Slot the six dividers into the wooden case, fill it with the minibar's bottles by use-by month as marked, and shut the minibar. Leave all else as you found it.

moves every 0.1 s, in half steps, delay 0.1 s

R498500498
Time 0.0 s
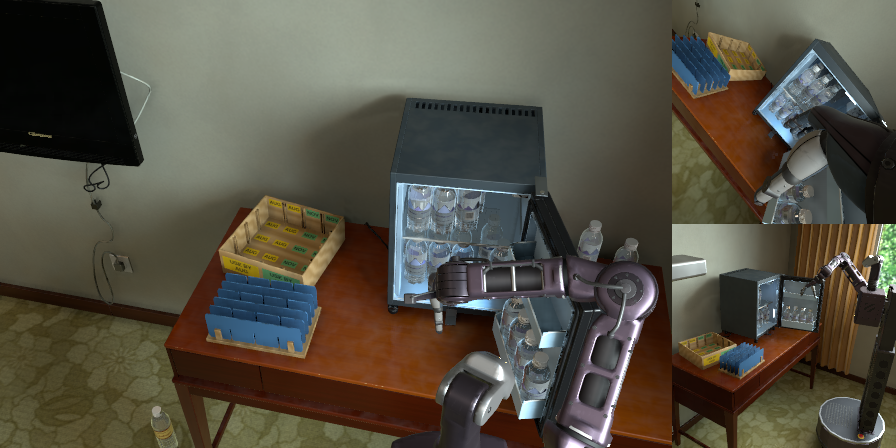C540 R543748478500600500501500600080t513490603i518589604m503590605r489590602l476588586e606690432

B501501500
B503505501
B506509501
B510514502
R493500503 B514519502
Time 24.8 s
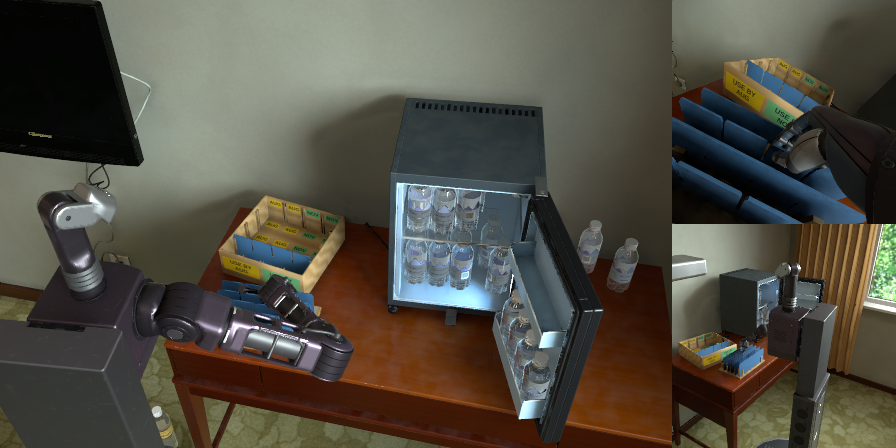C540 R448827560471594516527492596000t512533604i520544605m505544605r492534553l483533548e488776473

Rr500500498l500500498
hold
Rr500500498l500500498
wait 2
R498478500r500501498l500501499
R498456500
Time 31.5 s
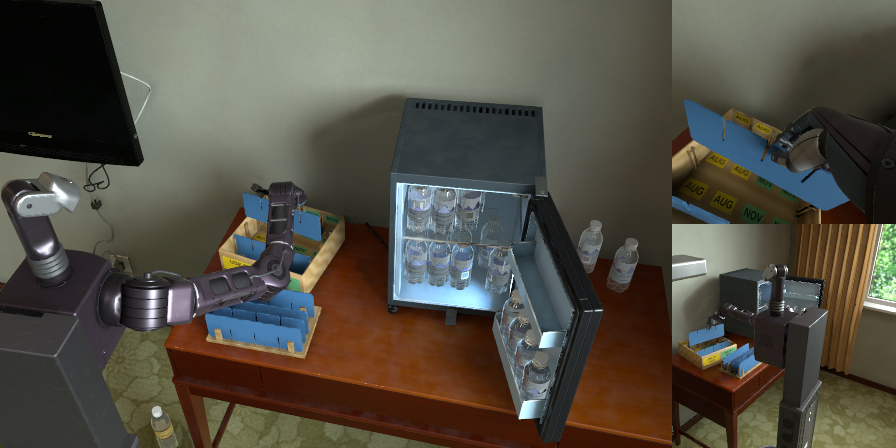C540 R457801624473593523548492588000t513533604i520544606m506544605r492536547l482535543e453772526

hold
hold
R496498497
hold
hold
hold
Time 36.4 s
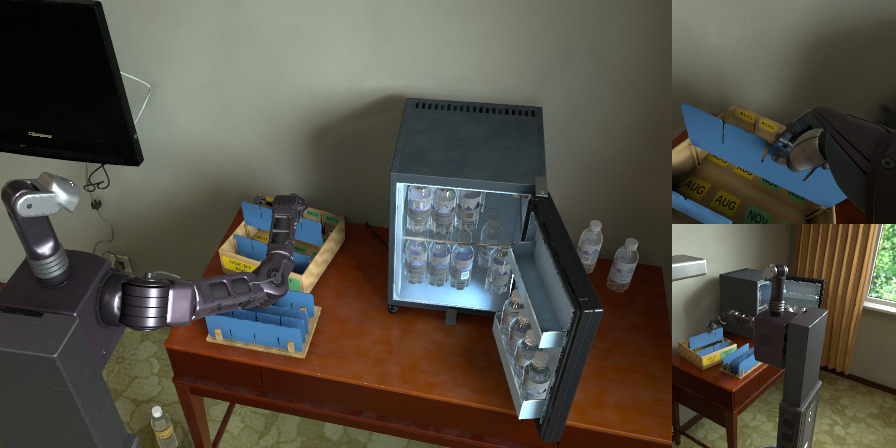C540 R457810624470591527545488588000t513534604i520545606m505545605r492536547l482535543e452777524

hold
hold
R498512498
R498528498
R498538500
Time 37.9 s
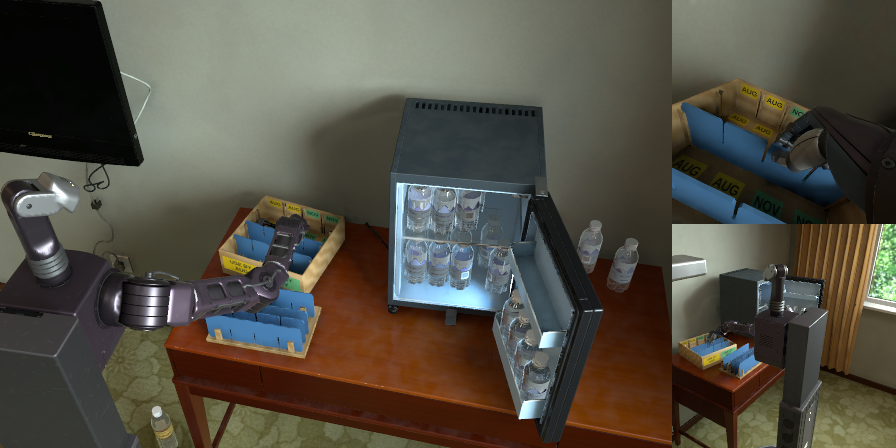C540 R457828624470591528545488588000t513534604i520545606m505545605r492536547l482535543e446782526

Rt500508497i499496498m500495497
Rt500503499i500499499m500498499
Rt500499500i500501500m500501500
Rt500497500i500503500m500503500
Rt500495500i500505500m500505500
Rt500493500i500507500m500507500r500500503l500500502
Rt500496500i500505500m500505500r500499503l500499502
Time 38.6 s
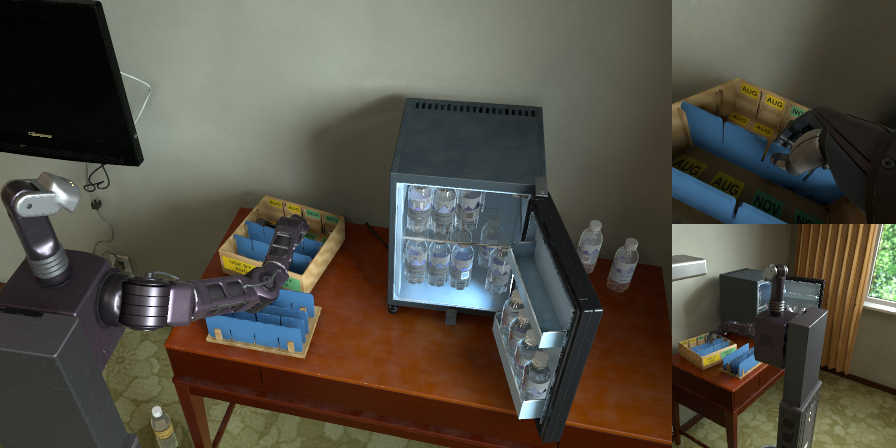C540 R457828624470591527545488588012t513527604i521551605m506551605r492535549l482535544e446782526

Ri499502500r500500504l500498505
Rr500499504l500499503
Rr499500503
Rl501500501
R498494500r500500502
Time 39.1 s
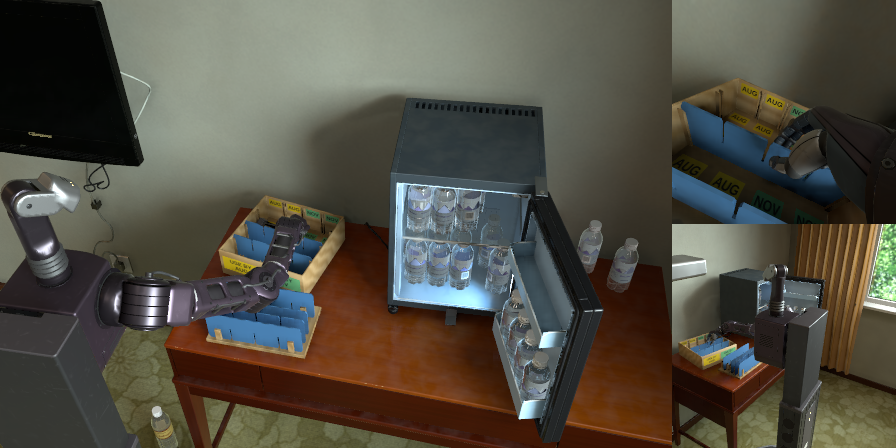C540 R457828624470591527545488588014t513526604i520552605m506553605r491535553l482533547e446782526

R498486500l500500501
R498468498l500500501e517490493
R497450495m500499500r500499501l500500501e525486486
R493434483500498500500l500500501
R486430465500494500500l500500501
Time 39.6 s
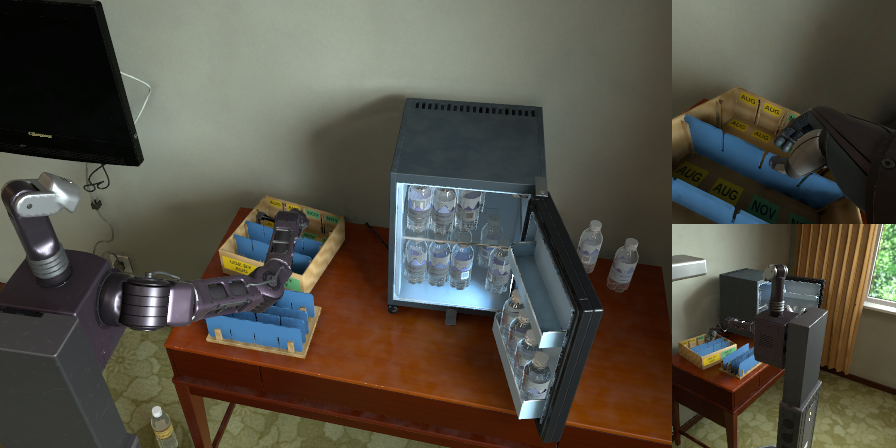C540 R456817622470591527545488589013t513526604i520552605m506552605r492534555l482533549e451780523

R474450435498488498500
R465476409496484497500
R461492396496480497500
R461494396496480497500
R459494396494480499500
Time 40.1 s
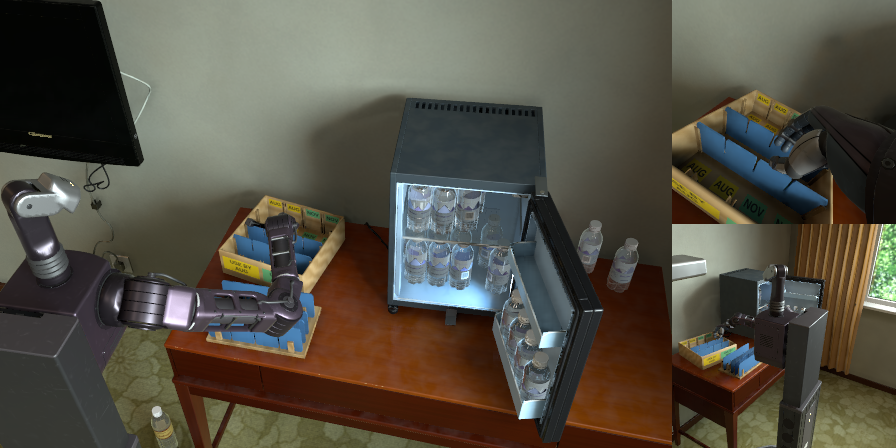C540 R449812601470593522533488594013t513526604i520552605m506552605r492534555l482533550e463780503

R459494396494480499500
R460496398494480499500
R462496402494482499500e535452427
R469496422496484499500
R477496443498488500500
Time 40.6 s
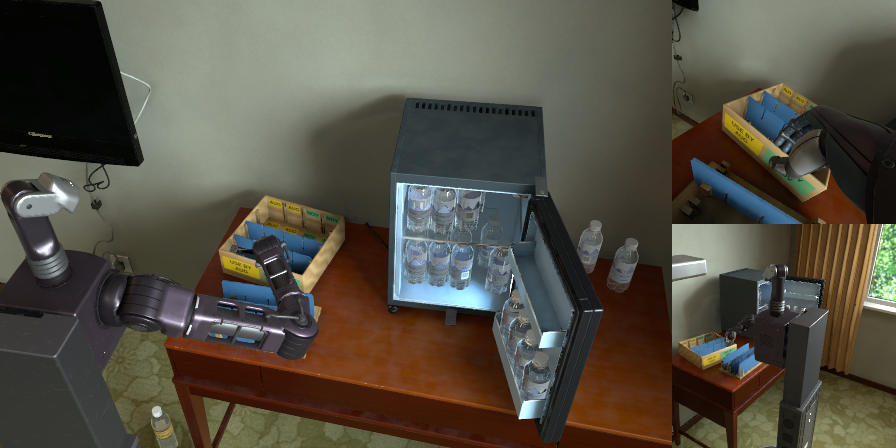C540 R439811575469594513517492598013t513526604i520552605m506552605r492534555l482533550e471771484

R487498469498494500500
R494500489
hold
hold
hold
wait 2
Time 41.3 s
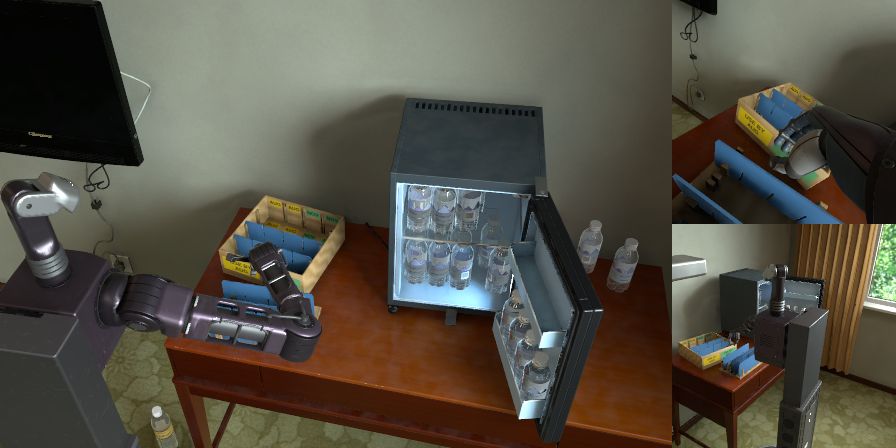C540 R439811573469594512515492599013t513526604i520552605m506552605r492534555l482533550e473769481

R500500502
hold
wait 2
B496501496
B483502484
B469505470
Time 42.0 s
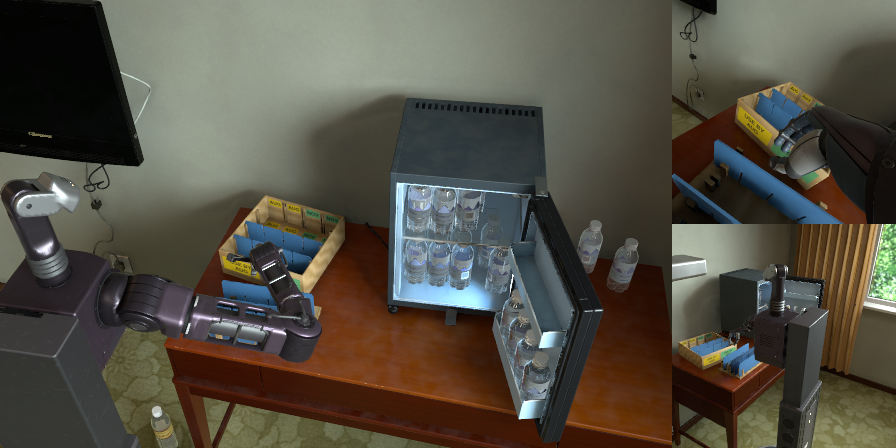C540 R440811571469594512516493598013t513526604i520552605m506552605r492534555l482533550e472769476

B461506462
B463506464
B475504475
B490502490
hold
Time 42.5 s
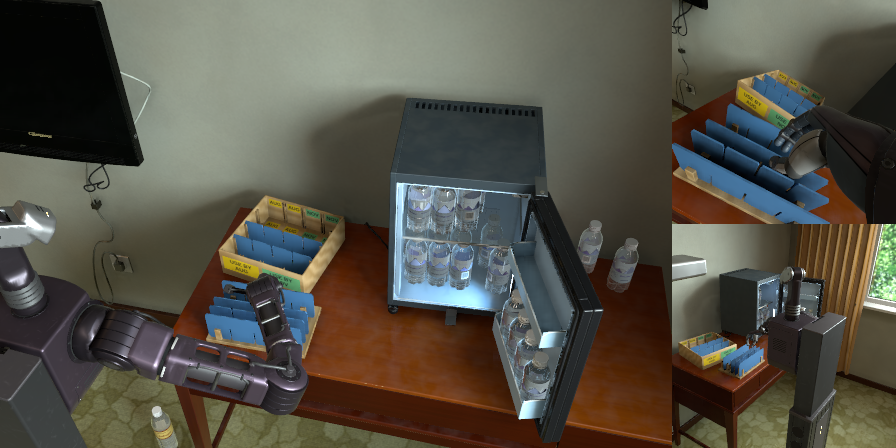C540 R443810543471594516527492596013t513526604i520552605m506552605r492534555l482533550e466769450

hold
hold
hold
hold
hold
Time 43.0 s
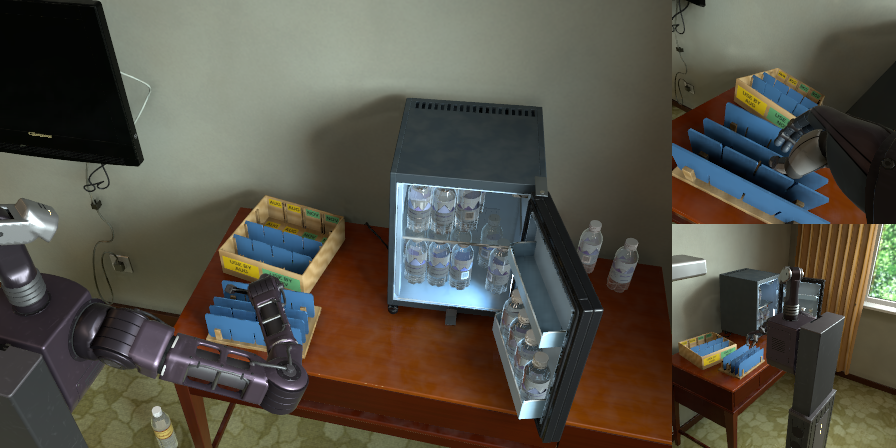C540 R444811545471594516527492596013t513526604i520552605m506552605r492534555l482533550e466769450

hold
R500518502
R498536500
R498546500
R498546502
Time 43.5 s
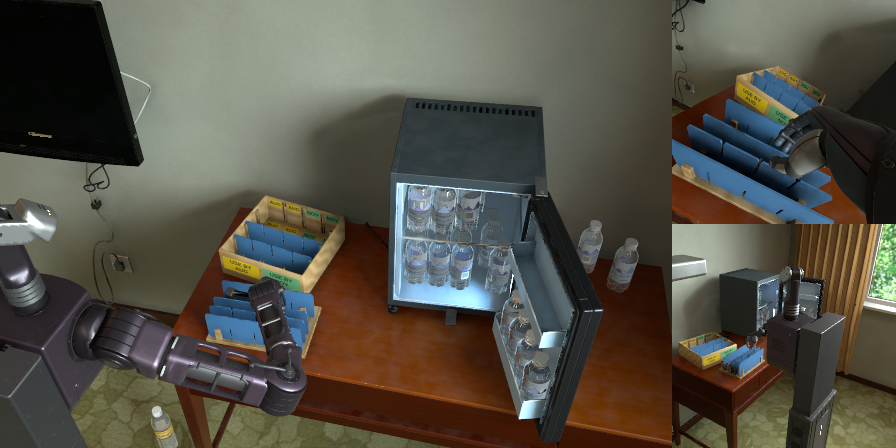C540 R444816545470594516527492596013t513526604i520552605m506552605r492534555l482533550e465772450

R500540502
R498534502
R498528500
R498526500
R498516500
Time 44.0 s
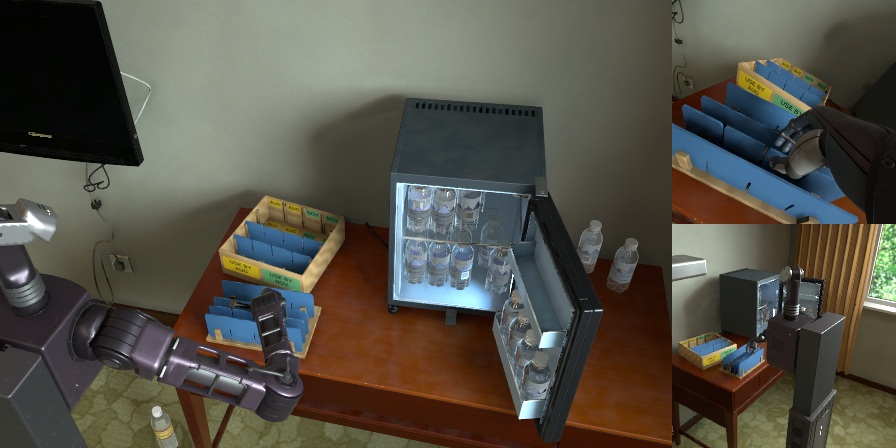C540 R444826546470594516527492596013t513526604i520552605m506552605r492534555l482533550e463776451

hold
hold
R500500502t499504500i500495500m500495500
hold
Rt500504500i500494500m500495500
Rt500504500i500494500m500494500
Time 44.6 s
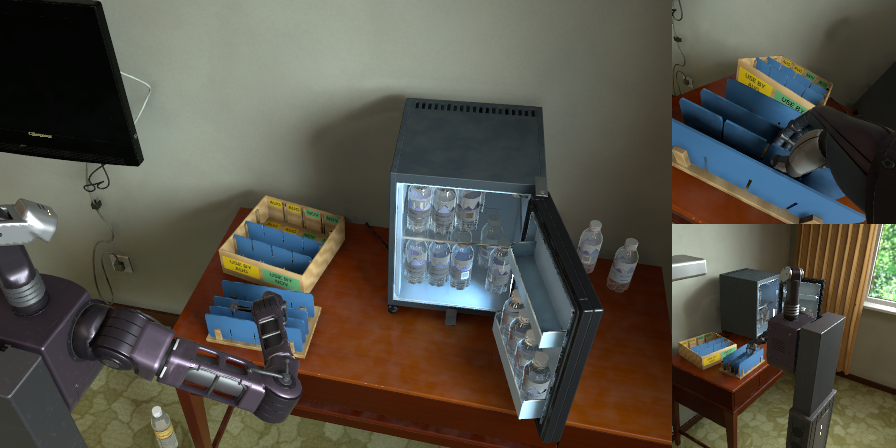C540 R444827546470594516527492596004t512530604i520547606m506546605r492534555l482533550e462777451

Rt500504500i500494500
Rm499498499
Rt501504498i499498498m499498498
Rt501509496i499496498m499496497r500500498l501500499
Rt502513495i499495497m499494497l501500498
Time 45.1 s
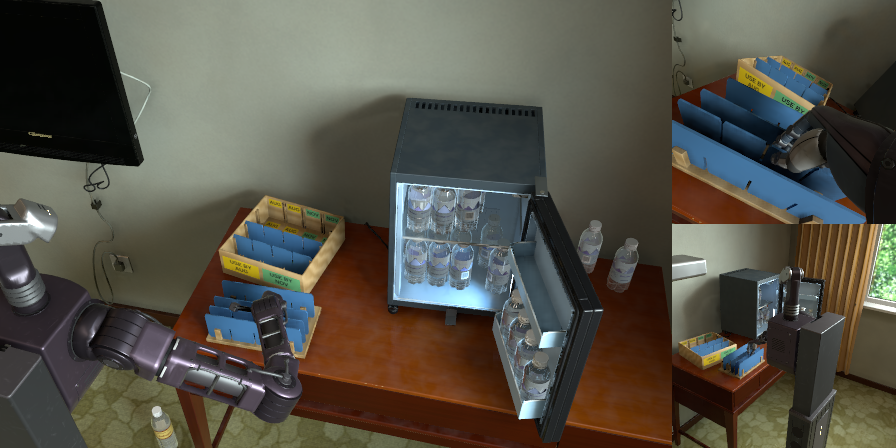C540 R444827546470594516527492596000t512531604i520544606m505544605r492534555l482533550e462777451

Rt501512496r500500497
Rt501511496l500500498
Rr500500498l500500498
Ri498495498r500500498
Rr500500498l501501498
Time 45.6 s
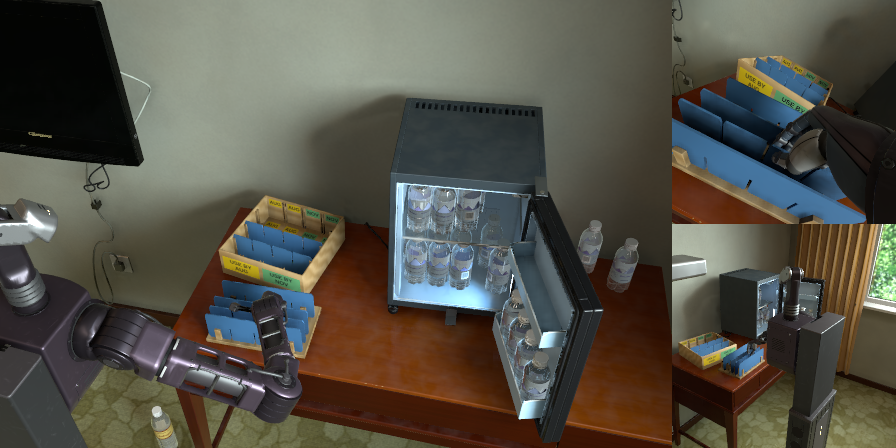C540 R444827546470594516527492596000t512532604i520544605m504544605r492534550l483534545e462777451

hold
Rr500500498l500500498
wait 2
R498478502r500501499l500501499
R498454502
R498438500
R498432500
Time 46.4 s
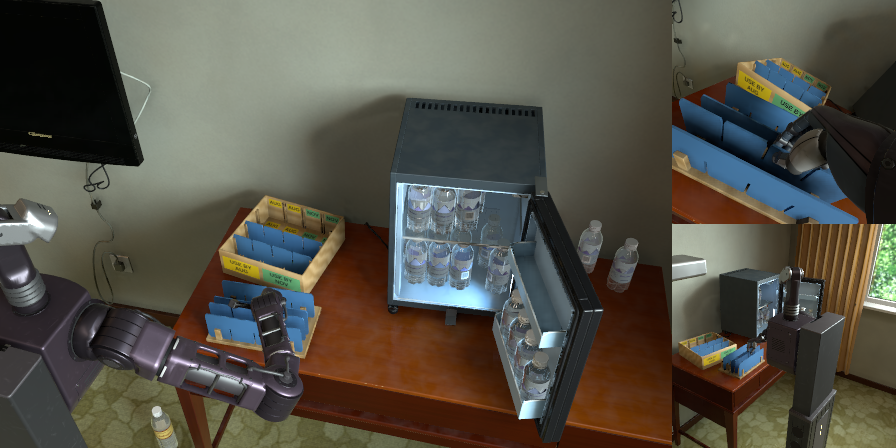C540 R444821546471594516527492596000t512532604i520544605m504544605r492534548l482534543e464773451

R498418500r499501499l500501499
R502406502
R516412511500506500500
R537430522500514500500
R562460539500524502500
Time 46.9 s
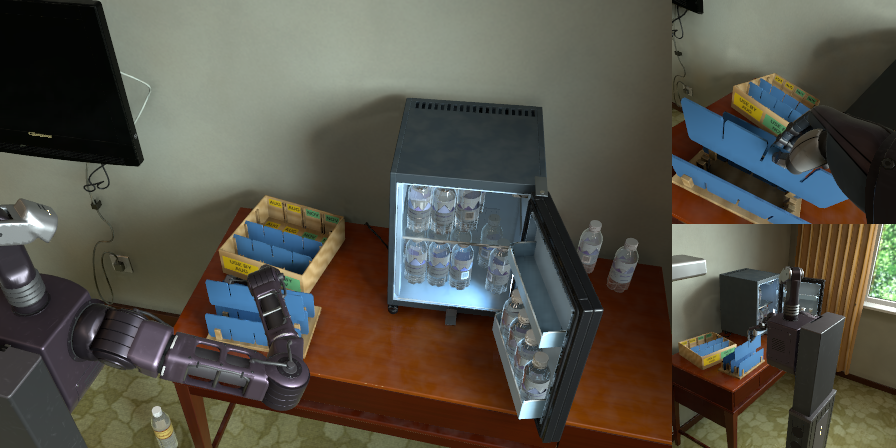C540 R447800547471594517530492595000t512533604i520544605m504544605r491535547l482535542e468765453

R581486550500532502500
R590500554502536502500
R590502554502536500500
R590502554502536500500
R590502554502536500500
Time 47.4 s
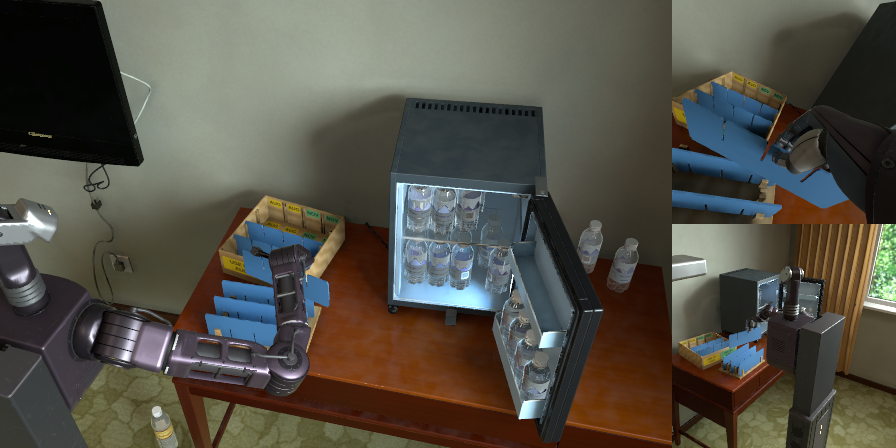C540 R471797562476594526558493581000t512533604i520544605m504544605r491535547l482535542e466770465

R589502551502536500500
R583502548502534498500
R566502540500528498500
R546502528500520498500
R524500514500512498500
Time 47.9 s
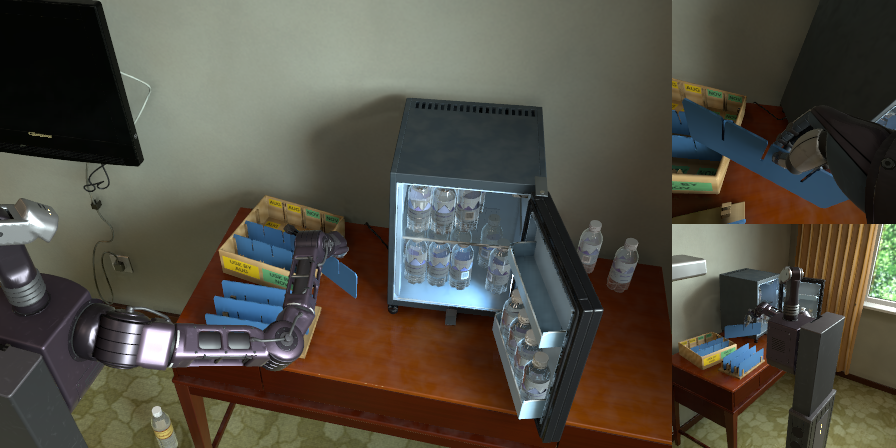C540 R489797573481593531576494565000t512533604i520544605m504544605r491535547l482535542e462771480

hold
hold
Rt500510496i499494498r500501500
hold
R498498500 B501498503
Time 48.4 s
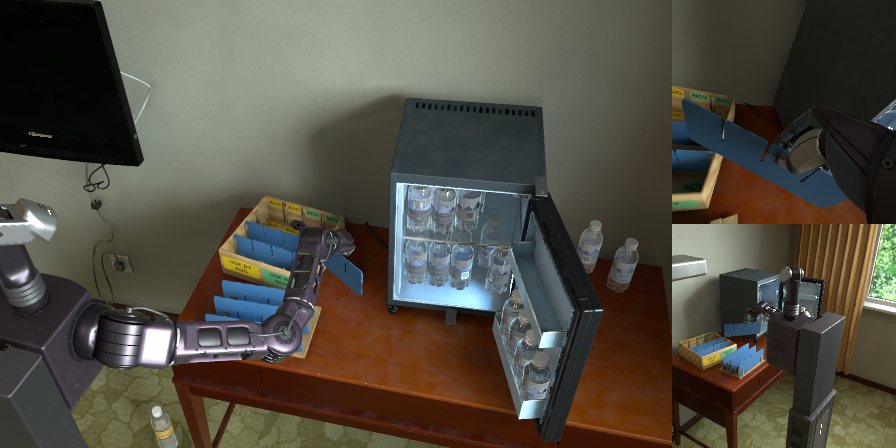C540 R492797574483593532578493562000t512532604i520544605m504544605r491536547l482535542e462771481

B502492514
B504482528
B506473542
B509467554
B511462563
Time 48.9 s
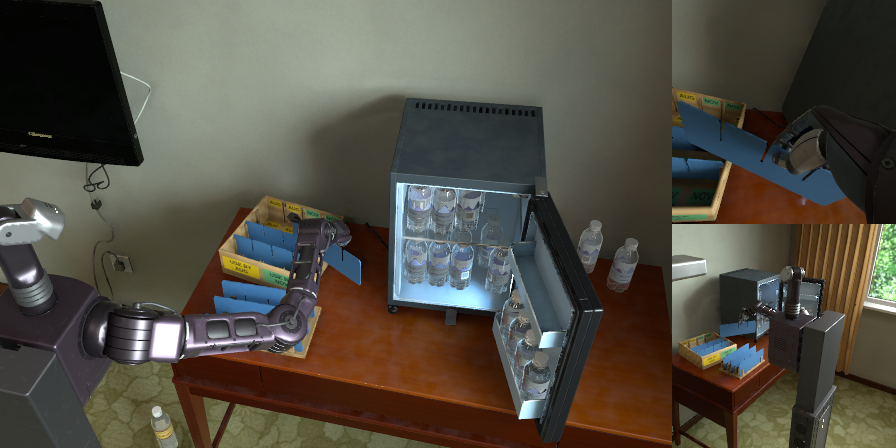C540 R488797587480593530572493570000t512532604i520543605m504543605r491536547l482535542e469771494

B512458568
B512456572
B512457569
B511459566
B510464558
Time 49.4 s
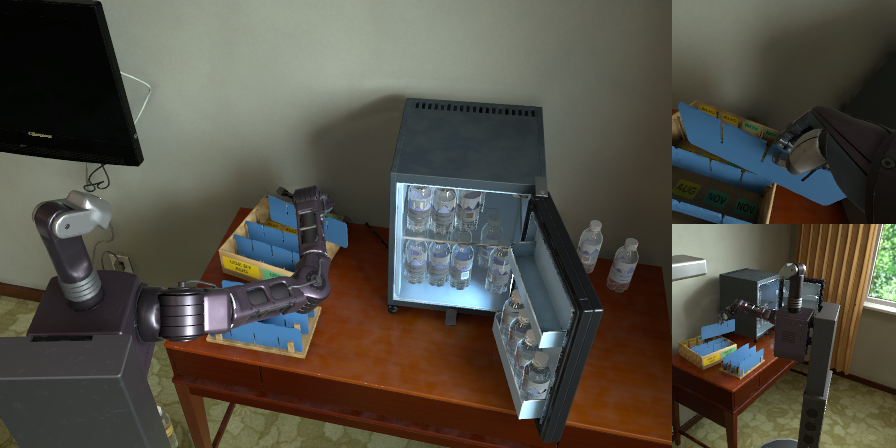C540 R473797619473593524551493586000t512532604i520543605m504543605r491536547l482535542e478771524

B508471548
B506478536
B503487521
hold
hold
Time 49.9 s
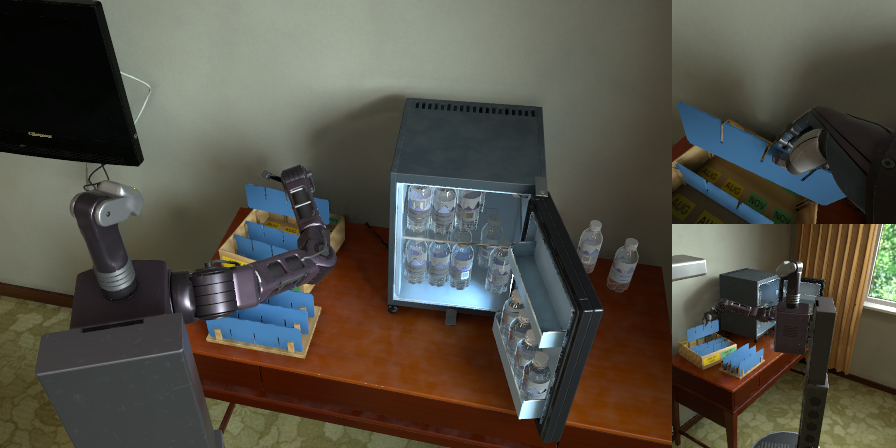C540 R461798634470593520538493592000t512532604i520543605m504543605r491536547l482535542e480771538

hold
hold
hold
hold
hold
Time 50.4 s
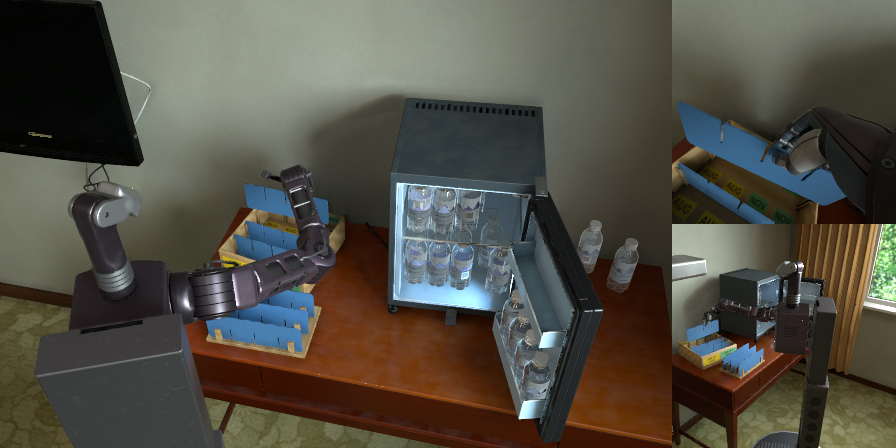C540 R461798634470593520539493592000t512532604i520543605m504543605r491536547l482535542e480771538

R506502513500506500500
R513510529502512500500
R512522526502512502500
R506532513502508500500
R501522504
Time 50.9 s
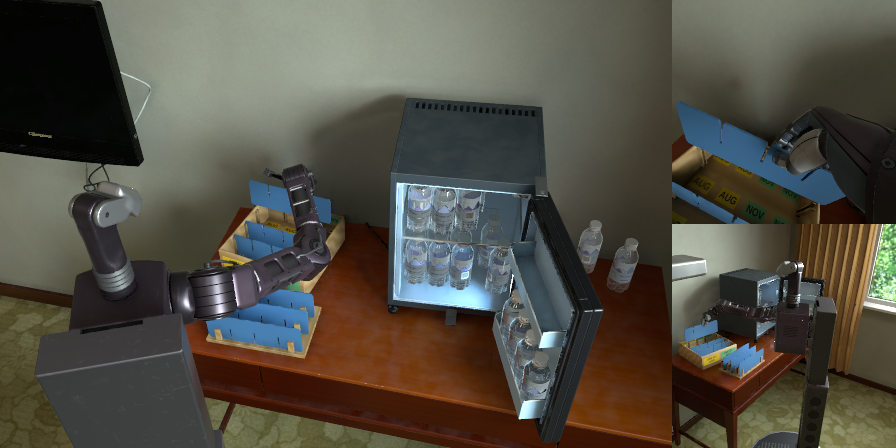C540 R464802639470593523545493589000t512532604i520543605m504543605r491536547l482535542e475772541

hold
hold
hold
hold
hold
R499496496
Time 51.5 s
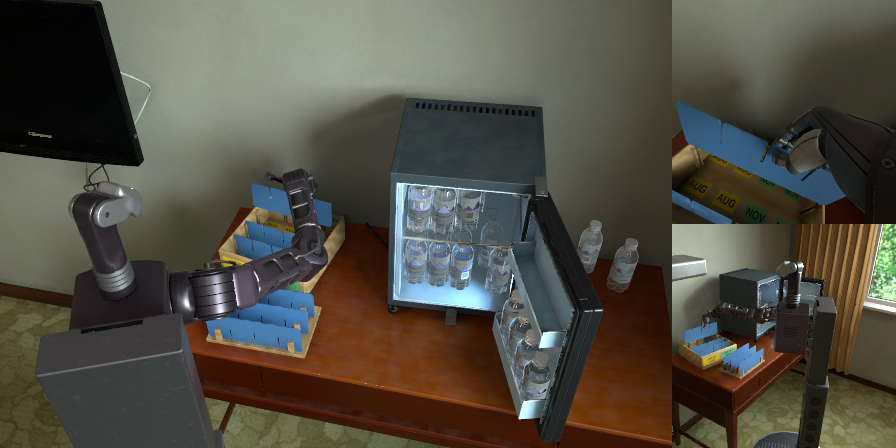C540 R464803639471593523545492589000t512532604i520543605m504543605r491536547l482535542e475772541

hold
hold
hold
R498500498500502498500
R498502500500504498500
R498504500500504498500
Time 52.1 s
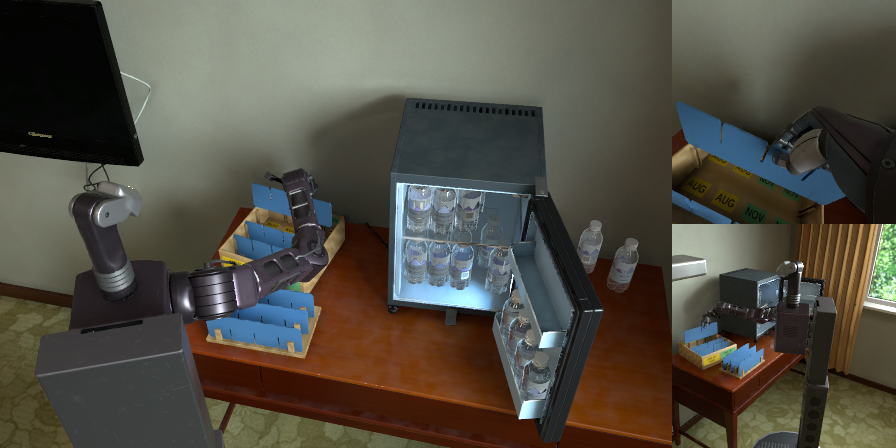C540 R464803639472593523547492588000t512532604i520543605m504543605r491536547l482535542e475773541

R500506500503504496500
R500510500
R498516498
R498518498
R498520498
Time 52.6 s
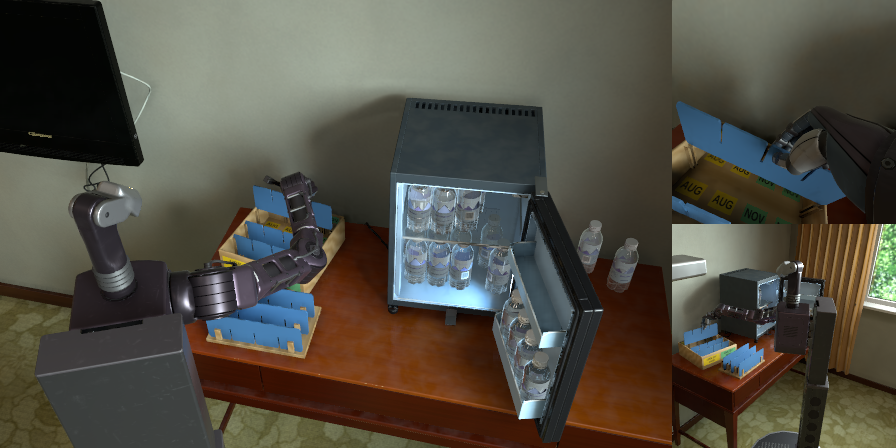C540 R464807639474593525548490587000t512532604i520543605m504543605r491536547l482535542e474774540

R498518498
R498518498
R498510498
hold
R498498498
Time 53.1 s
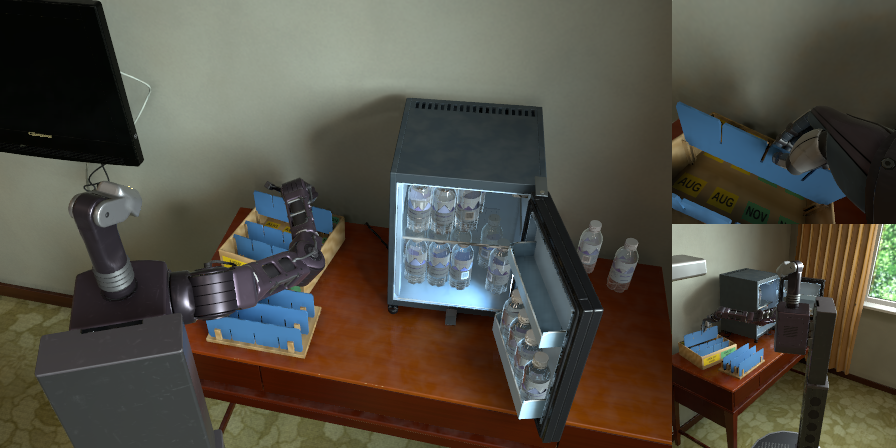C540 R464811639474593525548490587000t512532604i520543605m504543605r491536547l482535542e473775540

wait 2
R498512498
R498528498
R498538498
R498538498
R498538498
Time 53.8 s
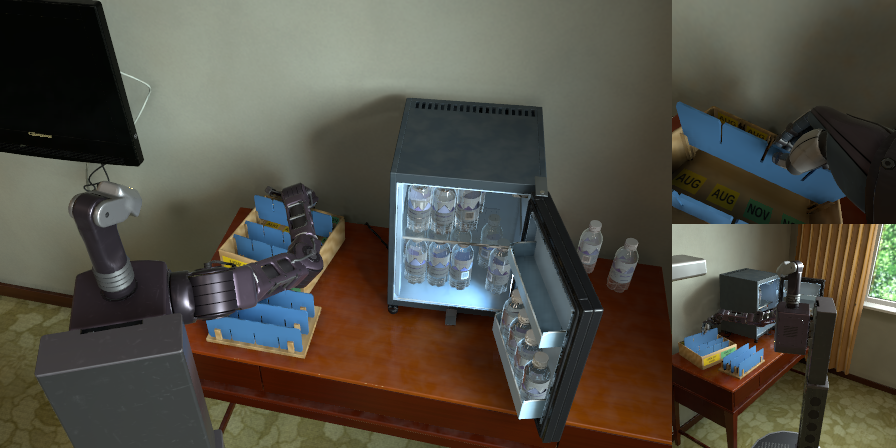C540 R464818639474593525548490587000t512532604i520543605m504543605r491536547l482535542e471778540

R498538498
R498534498
R498528498
R498522498
R498516498
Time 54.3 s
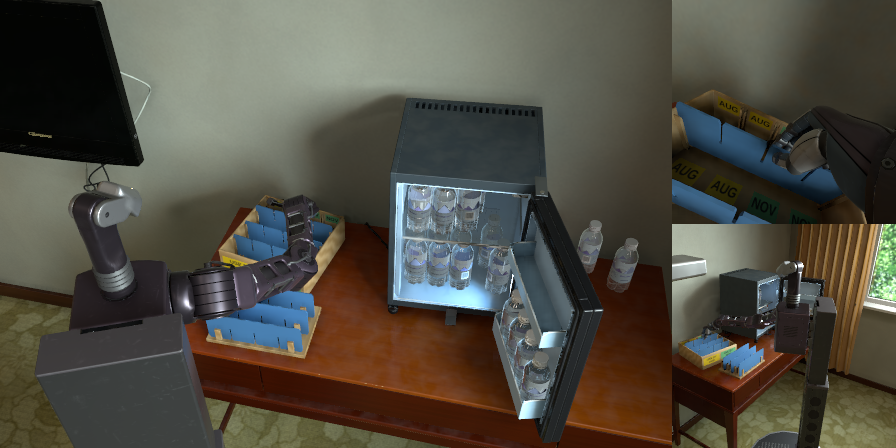C540 R464827639474593525548490587000t512532604i520543605m504543605r491536547l482535542e468780541

hold
hold
R498502498t501508498m500496498
Rt500503499i499498499m500499499
R498500498t500499500i500501500m500501500
Rt500497500i500504500m500503500
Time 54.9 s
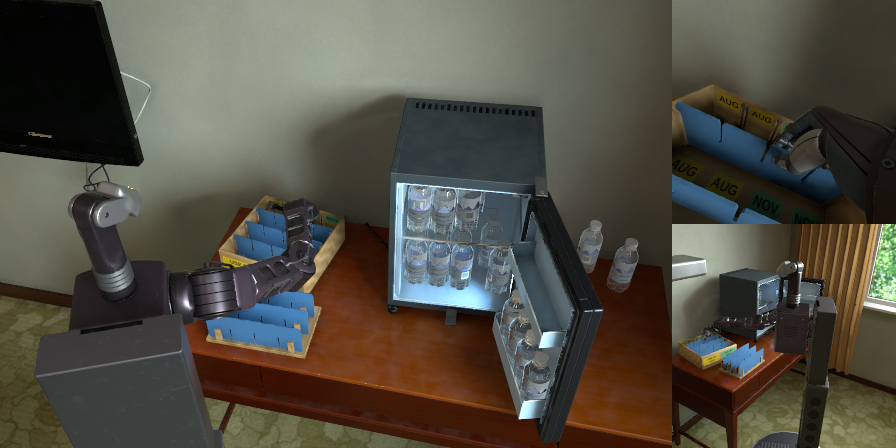C540 R464828639474593525548490587000t512531604i520544605m504544605r491536547l482535542e467780541

Rt500495500i500505500m500505500
hold
Rt500499500i500505500m500505500r500500501l500499503
Rr500498505l500499502
Rt501500500i500503500m501502500r500499504l501498504
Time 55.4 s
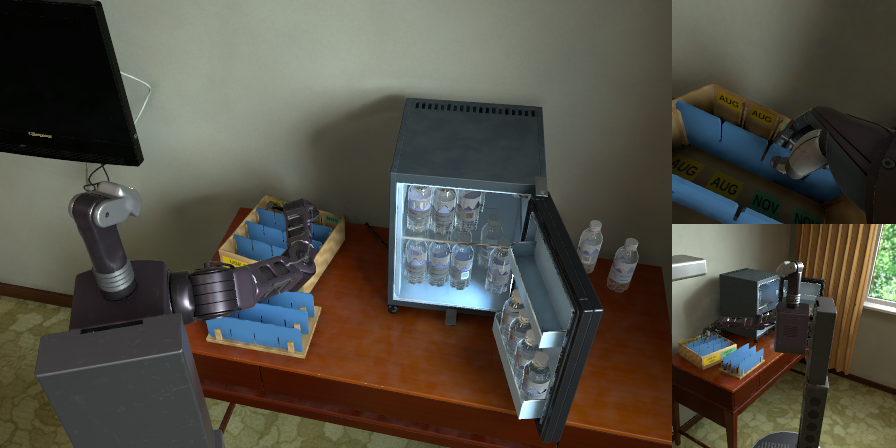C540 R464828639474593525548490587011t512527604i520551605m504551605r491535550l481534545e467780541

Rl500499502
Rr500500502l501498503
R498494498
R498488498r500500502l501499502
R498474498r500500502
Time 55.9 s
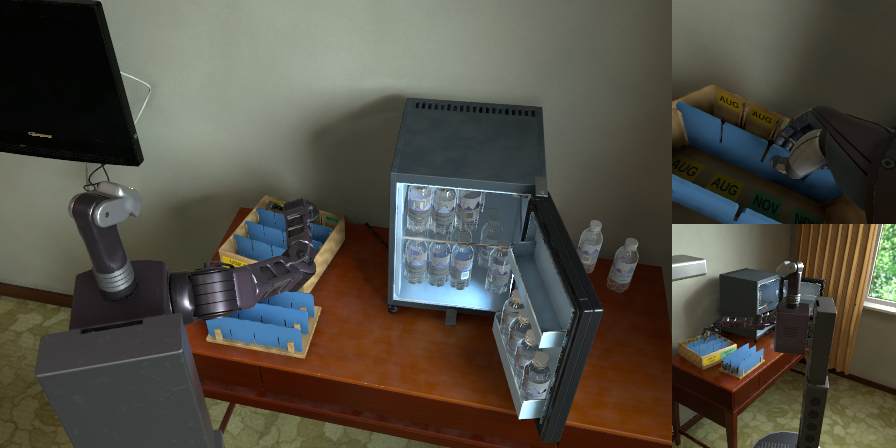C540 R464827639474593525548490587012t513527604i520552605m505551605r491534553l482532548e468780541

R499456496
R496436489500498500500r500500501l500500501
R492428474500496500500
R483444442500490500500r500499501l500501501e562492456
R474472412498486500500
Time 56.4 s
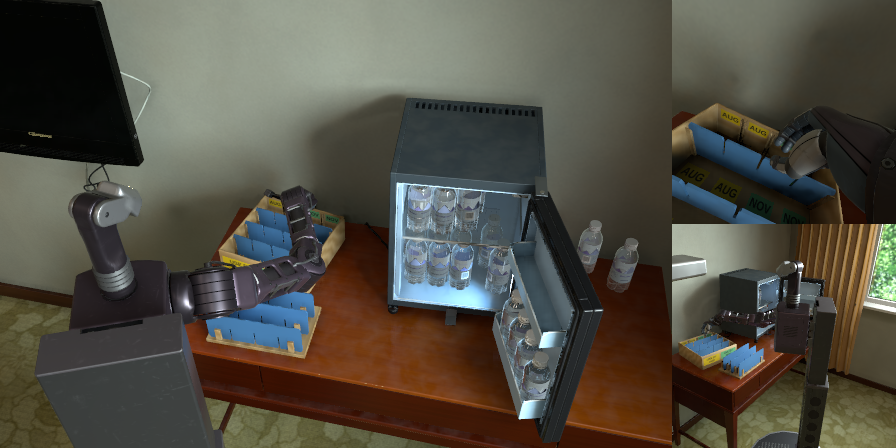C540 R463813634473593524545490589012t513527604i520552605m505552605r492534555l482532550e477778535

R469490397496482499500
R467494395496482499500
R465496395498482500500
R465496395498482500500
R467494397496482499500
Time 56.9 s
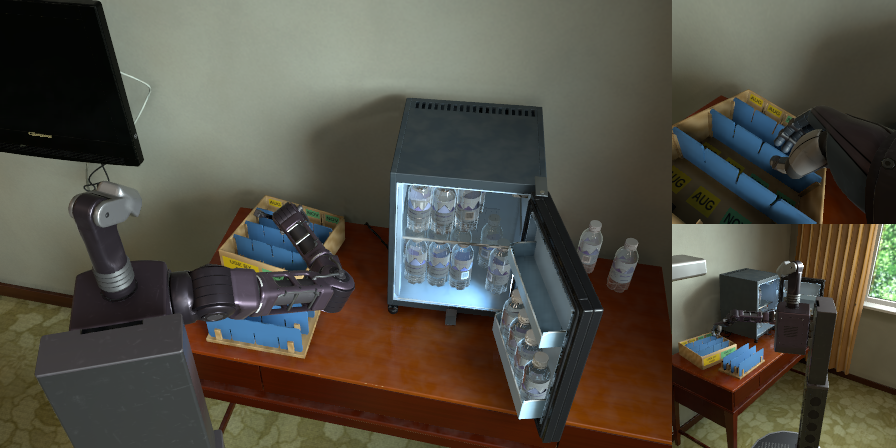C540 R454811605471594519530490595012t513527604i520552605m505552605r492533556l482533550e493776517

R470496404496482501500
R475498423496486501500e537456462
R481498444498490500500
R489500470498494500500
R496500489
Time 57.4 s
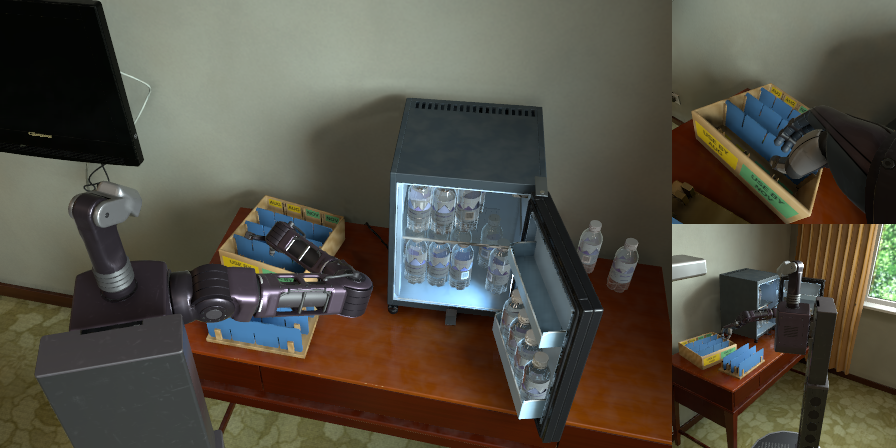C540 R450810590470594515522492597012t513527604i520552605m505552605r492533556l482533550e501767508

hold
R498500500
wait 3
R498500502
hold
hold
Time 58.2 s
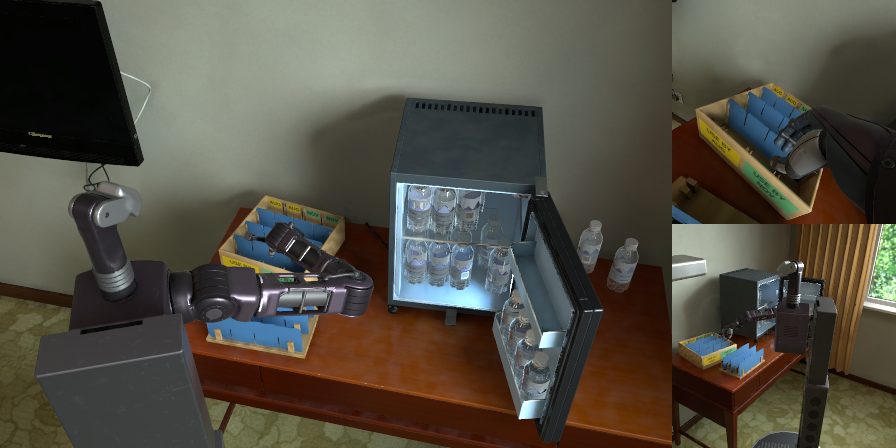C540 R450811590470594514521492597012t513527604i520552605m505552605r492533556l482533550e501767508

hold
B496502498
B485508493
R499498496 B472516487
B464521483
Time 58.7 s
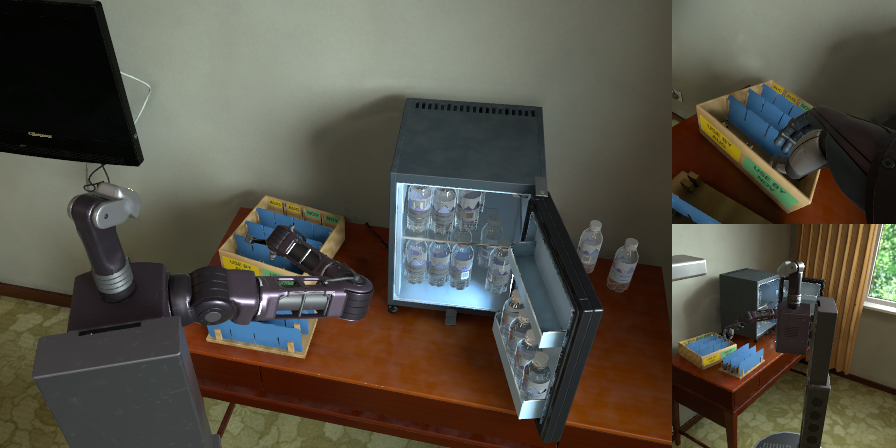C540 R450811580470594515524493597012t513527604i520552605m505552605r492533556l482533550e500767499

B464521483
B473516487
B488507494
hold
hold
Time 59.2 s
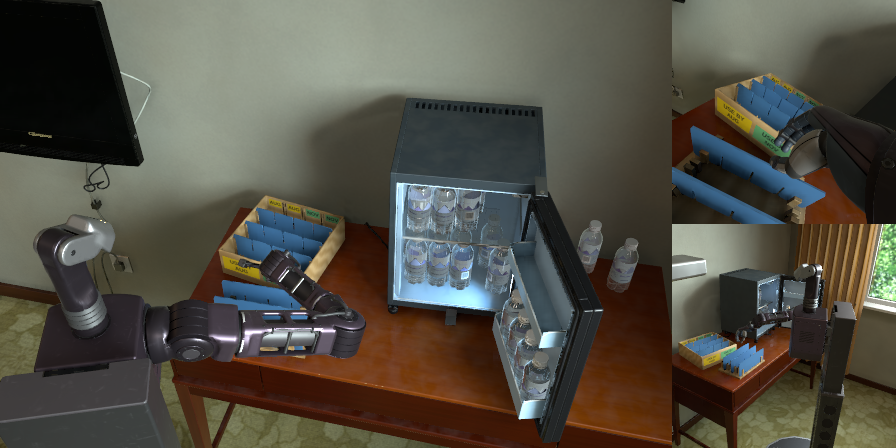C540 R451811568471594516527493596012t513527604i520552605m505552605r492533556l482533550e496767483

hold
hold
hold
hold
hold
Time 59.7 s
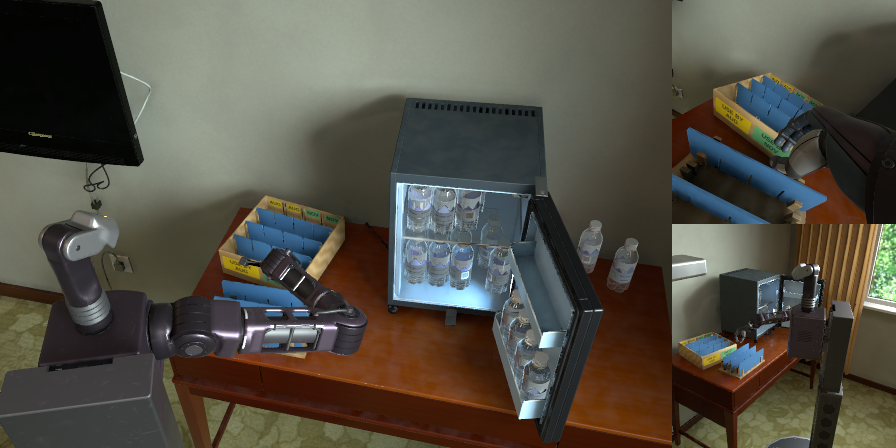C540 R450811568471594516527492596012t513527604i520552605m505552605r492533556l482533550e497767483

hold
hold
R498516498
R499536496
R499546496
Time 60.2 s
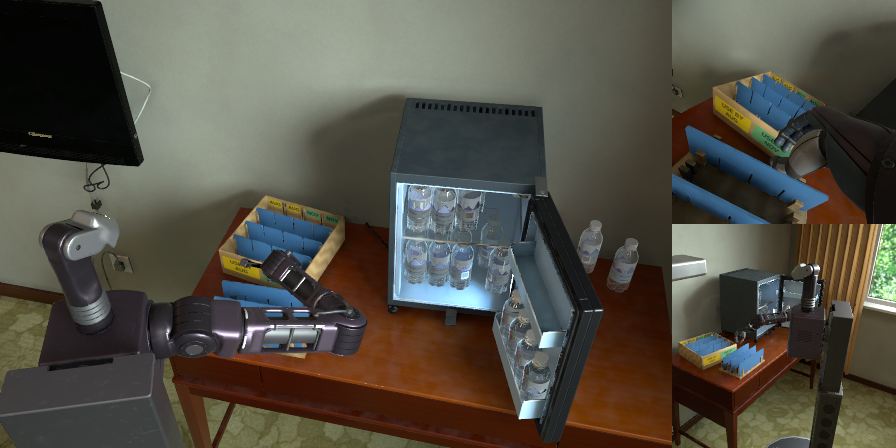C540 R450816567471594516527493596012t513527604i520552605m505552605r492533556l482533550e496769483

R499546496
R497540495
R498532498
R498528500
R498526500
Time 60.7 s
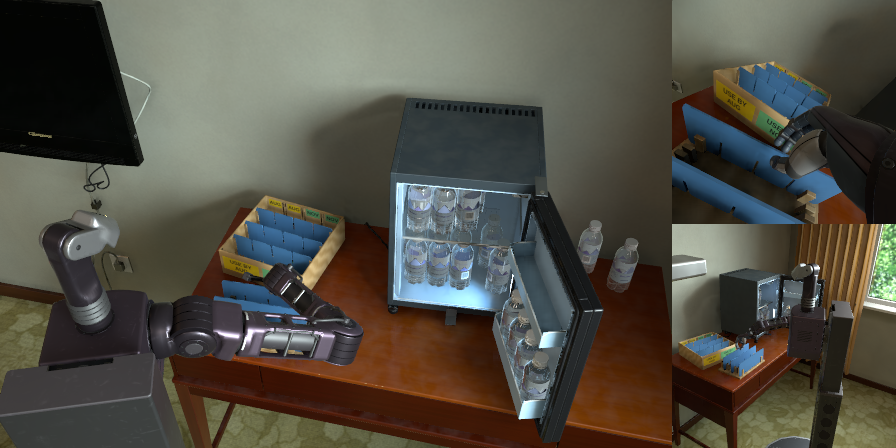C540 R450824567471594516527492596012t513527604i520552605m505552605r492533556l482533550e494775481

R498516500
R498506500
hold
hold
hold
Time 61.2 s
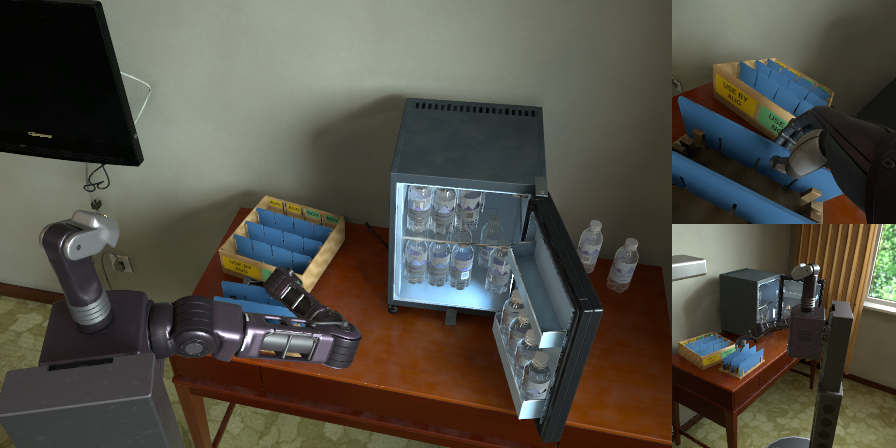C540 R450827567471594516527492596012t513527604i520552605m505552605r492533556l482533550e493776481

Rt500503500i500496500m500496500
R498498502
Ri500495500m500495500
Rt500503500i500495500m500495500
Ri500495500m500495500
Rt500503501i500495500m500495500
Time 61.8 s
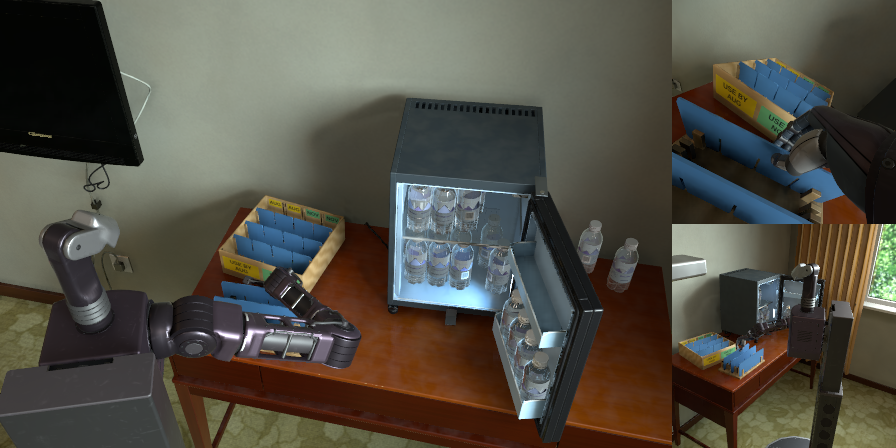C540 R450826567471594516527492596001t513531604i520545606m506545606r492533556l482533550e493776481

Rm500500499
Rt500503499i499498499m499498499
Rt501508496i498496497m499496497r500500498l500500498
Rt501511495i498495497m499493497
Rm500494497r500500497l501500498
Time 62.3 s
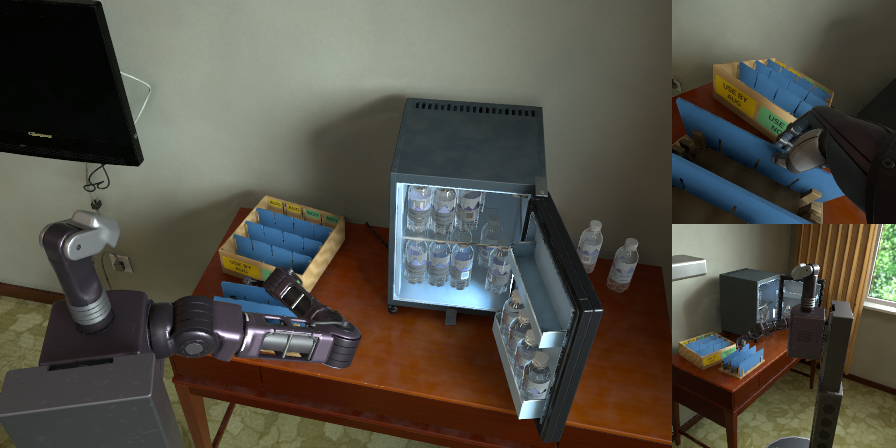C540 R450827567471594516527492596000t513533604i519544605m505544605r492533553l482533547e493776481

Ri499494498m500494497l501501498
Rr500500498
Rr500500498l500500498
Rr500500498l500500498
hold
Rr500500498l500500498
hold
R498494498
R498476498r500501499l500501499
R498454498
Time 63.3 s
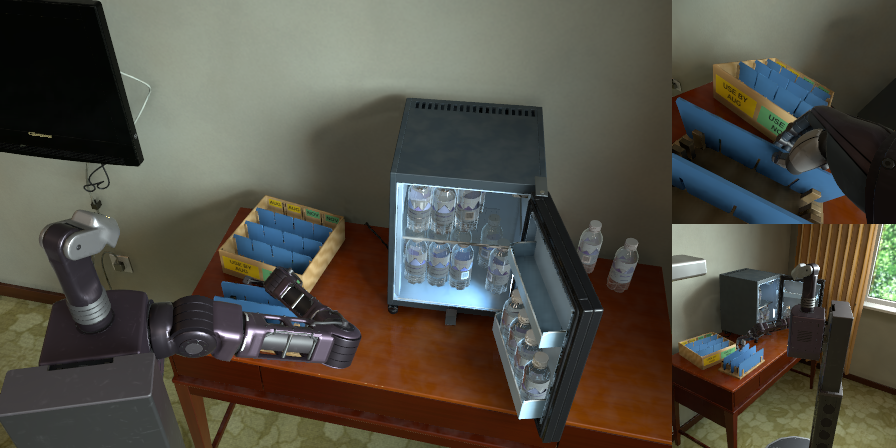C540 R450825567471594516527492596000t513532604i520544605m506544605r492534549l482534544e493775481

R498436500
R498426500
R500408500r500501499l500501500
R502398498500502500500
R517416493500512500500
